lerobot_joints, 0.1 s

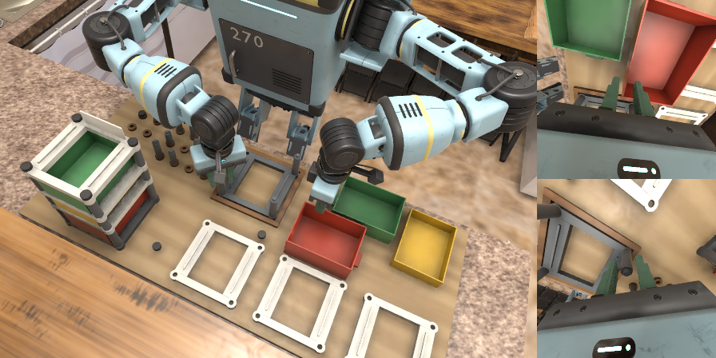R joints 101 4 -92 85 -92 87 -145, 434 56 87, 0 0 -100, 72 -70 0, 31. L joints 124 61 -117 121 -86 78 -32, 391 295 106, 0 0 -100, 100 1 0, 24. Torso joints 495. Base. Camera 851 343 845, -52 -21 -83, -44 90 5
{"right_j1.pos": 100.8, "right_j2.pos": 3.6, "right_j3.pos": -92.1, "right_j4.pos": 84.8, "right_j5.pos": -92.1, "right_j6.pos": 87.4, "right_j7.pos": -144.5, "right_grip.pos": 28, "left_j1.pos": 123.8, "left_j2.pos": 60.9, "left_j3.pos": -116.7, "left_j4.pos": 120.6, "left_j5.pos": -85.7, "left_j6.pos": 78.0, "left_j7.pos": -32.5, "left_grip.pos": 21, "t1.pos": 495.1, "forward.pos": 0.0, "left.pos": 0.0, "turn_left.pos": 0.0}

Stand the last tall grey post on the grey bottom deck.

{"right_j1.pos": 102.1, "right_j2.pos": 3.6, "right_j3.pos": -91.0, "right_j4.pos": 85.0, "right_j5.pos": -90.9, "right_j6.pos": 88.7, "right_j7.pos": -144.5, "right_grip.pos": 28, "left_j1.pos": 123.8, "left_j2.pos": 60.9, "left_j3.pos": -116.7, "left_j4.pos": 120.6, "left_j5.pos": -85.7, "left_j6.pos": 78.0, "left_j7.pos": -32.5, "left_grip.pos": 21, "t1.pos": 495.2, "forward.pos": 0.1, "left.pos": 0.0, "turn_left.pos": 0.0}
